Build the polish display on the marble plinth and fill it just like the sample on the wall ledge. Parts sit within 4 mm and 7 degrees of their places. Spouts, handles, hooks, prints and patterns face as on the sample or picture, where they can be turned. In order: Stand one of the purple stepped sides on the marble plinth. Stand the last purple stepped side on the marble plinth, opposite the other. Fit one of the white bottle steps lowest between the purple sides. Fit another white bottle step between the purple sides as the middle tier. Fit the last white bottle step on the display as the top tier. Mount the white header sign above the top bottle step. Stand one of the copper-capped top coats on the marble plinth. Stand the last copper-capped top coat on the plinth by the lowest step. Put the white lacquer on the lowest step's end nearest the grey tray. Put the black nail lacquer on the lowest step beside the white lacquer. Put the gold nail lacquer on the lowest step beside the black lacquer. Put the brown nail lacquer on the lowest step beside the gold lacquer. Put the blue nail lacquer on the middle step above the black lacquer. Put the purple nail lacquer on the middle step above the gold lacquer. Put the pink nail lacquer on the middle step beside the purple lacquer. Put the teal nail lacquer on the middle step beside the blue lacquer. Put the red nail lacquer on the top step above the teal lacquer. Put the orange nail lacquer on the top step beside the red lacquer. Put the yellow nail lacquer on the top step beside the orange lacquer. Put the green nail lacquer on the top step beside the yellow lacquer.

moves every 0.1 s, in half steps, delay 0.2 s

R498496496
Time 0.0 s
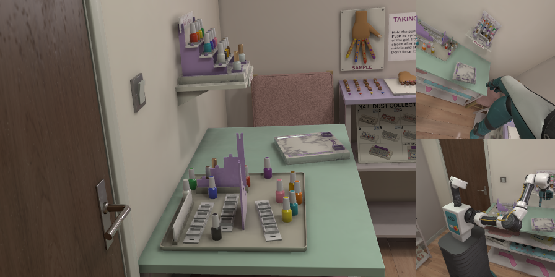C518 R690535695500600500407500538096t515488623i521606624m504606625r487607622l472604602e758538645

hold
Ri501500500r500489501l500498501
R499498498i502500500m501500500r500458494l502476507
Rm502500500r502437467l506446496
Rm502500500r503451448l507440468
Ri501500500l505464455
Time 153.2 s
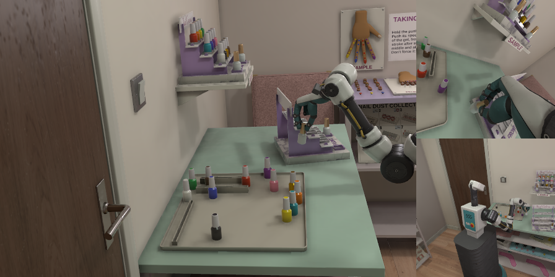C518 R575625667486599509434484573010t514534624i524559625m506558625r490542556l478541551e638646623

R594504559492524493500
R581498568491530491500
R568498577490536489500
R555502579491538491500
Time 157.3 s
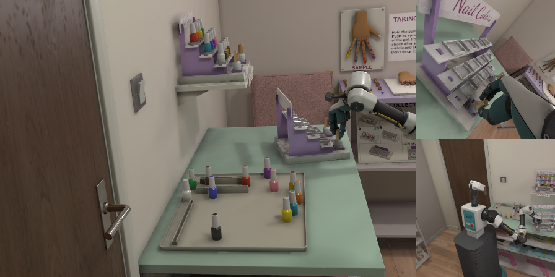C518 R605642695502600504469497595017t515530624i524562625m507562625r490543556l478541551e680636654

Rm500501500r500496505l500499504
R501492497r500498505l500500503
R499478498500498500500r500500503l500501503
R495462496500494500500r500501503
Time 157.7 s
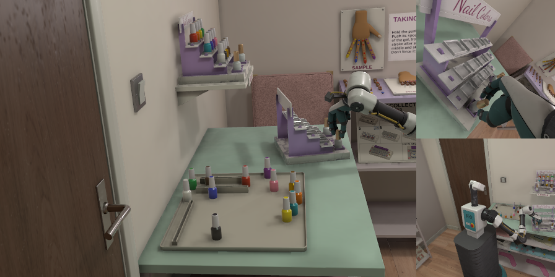C518 R605642695502600504469497595024t514527624i524566626m507566625r490540562l478539555e680636654

R485448490501482502500r500500502l500500502
R475442484501470502500
R471442479500464500500r500499501
R468446478500462500500l501500501
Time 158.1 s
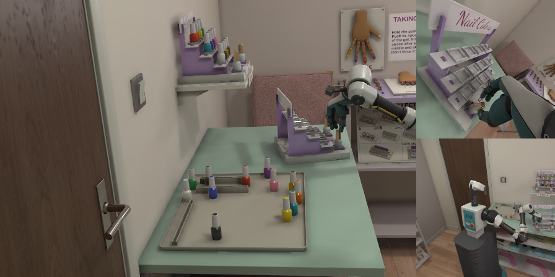C518 R603634694501600504459497591024t514527624i524566626m507566625r490541565l478540558e678632657

R466450475500462500500
R467452472501462502500
R468458474501462502500l500499501
R472462476500462500500
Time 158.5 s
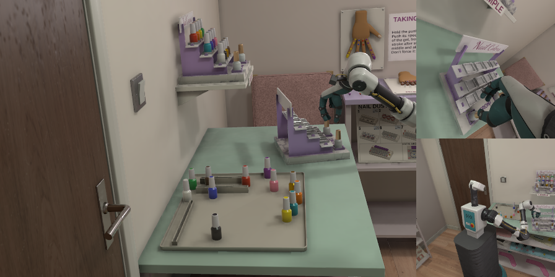C518 R597624689500600504437497577024t514527624i524566626m507566625r490540566l479540559e673629660

R474466480500462500500
R476468481500462500500
R478470484500462500500
R480468483500462500500
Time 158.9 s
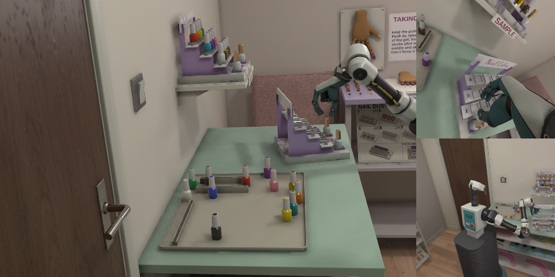C518 R591618686499600504419497558024t514527624i524566626m507566625r490540566l478539560e670625662

R480468483498462501500
R479468482499462503500
R481468481501462502500
R483472482500466500500
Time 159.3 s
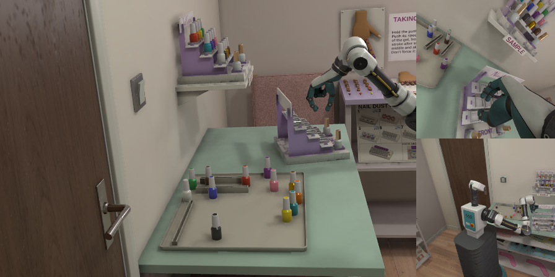C518 R587613683498600503407497535024t514527624i524566626m507566625r490540566l478539560e667621664

R491482487500480500500
hold
hold
hold
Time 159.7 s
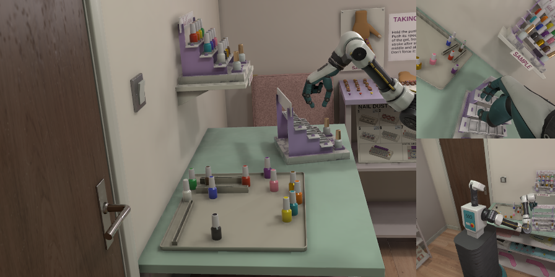C518 R585610681497600503402497520024t514527624i524566626m507566625r490540566l478539560e664620664

B500500503
B500500512
B500500526
B500500539
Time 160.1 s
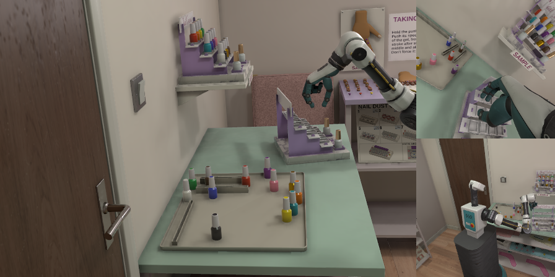C518 R583610680497600503402497519024t514527624i524566626m507566625r490540566l478539560e663620664

B500500550
B500500560
B500501568
B500501574
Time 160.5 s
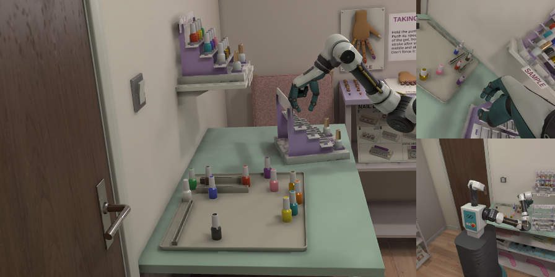C518 R566610666497600503400497506024t514527624i524566626m507566625r490540566l478539560e647620662

B501500579
B501500581
B500500579
B500501577
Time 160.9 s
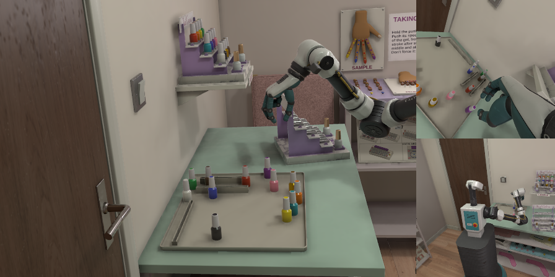C518 R542610640496600502401497484024t514527624i524566626m507566625r490540566l478539560e621620653

B500500573
B500500566
B500500557
B500501547
